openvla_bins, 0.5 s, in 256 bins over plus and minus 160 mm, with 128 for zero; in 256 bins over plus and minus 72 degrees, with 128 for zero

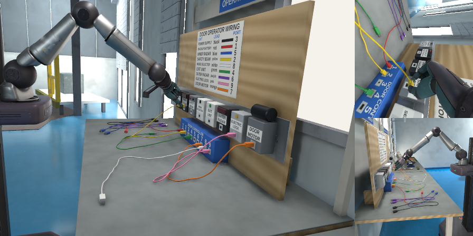R 13 -70 1268, 67 67 32, -25 -21 95, 4, tips 15 33 124, 16 58 126, 7 45 63, -10 43 56, -22 42 51. Base. Camera 392, 6 -98 -21

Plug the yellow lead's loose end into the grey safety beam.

134 127 133 128 126 127 0 128 128 128 128 128 128 128 128 128 128 128 128 128 128 128 128 128 128
